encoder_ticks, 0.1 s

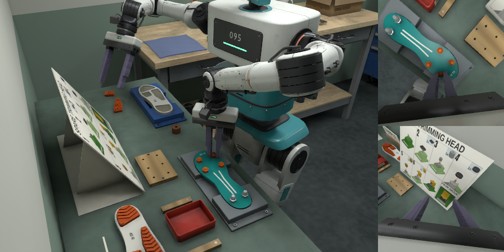R joints 46 87 -33 134 -98 69 28, 437 -301 193, 54 19 -82, 34 -94 0, 76. L joints 106 25 -117 129 -90 66 136, 298 82 43, 0 0 -100, 58 -82 0, 16. Torso joints 379. Base. Camera 873 688 702, -51 -65 -55, -78 62 -1
2570,3043,1669,3572,930,2834,2363,76,3256,2327,722,3514,1021,2795,3598,16,379,0,0,2048

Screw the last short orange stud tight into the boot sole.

2570,3044,1669,3572,929,2833,2363,76,3259,2325,718,3515,1021,2791,3530,0,380,0,0,2048
